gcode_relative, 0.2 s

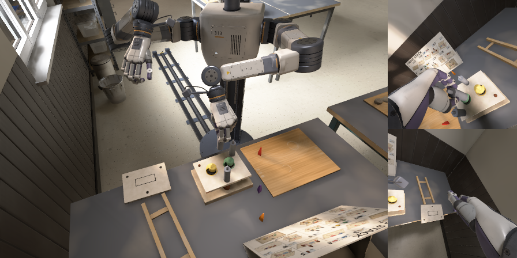R 540 -230 442, 0 0 -100, 99 -11 0, 0, tips 65 95 80, 23 81 105, 5 84 111, -13 79 106, -32 69 91. L 601 54 255, -1 0 -100, -81 -59 1, 18, tips 15 -31 124, 24 -64 125, 6 -65 125, -11 -43 56, -22 -42 51. Base. Camera 1163 162 878, -66 -25 -71, -27 96 -8

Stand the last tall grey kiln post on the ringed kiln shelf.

T2 G91 G1 X17.6 Y-41.6 Z-10.4 A0.0 B0.0 C0.0 S3.7
